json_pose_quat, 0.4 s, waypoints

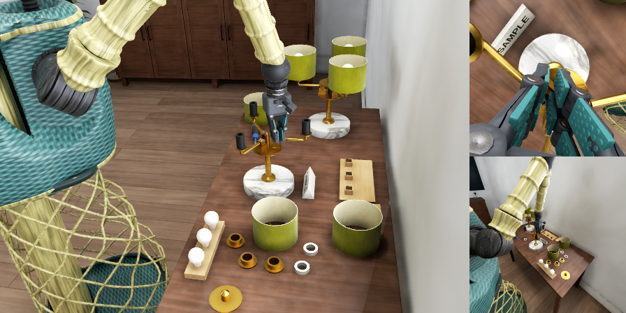R 647 -303 222, 0 0 -100, -98 20 0, 9. Base. Camera 0 -1370 937, 35 77 -53, 89 -46 -7
{"arm": {"position": [0.647, -0.303, 0.222], "rotation": [0.000, 0.632, -0.775, 0.001], "gripper": 0.009}, "base": [0.000, 0.000, 0.000]}

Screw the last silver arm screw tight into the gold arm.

{"arm": {"position": [0.640, -0.297, 0.221], "rotation": [0.002, 0.395, -0.918, 0.001], "gripper": 0.000}}
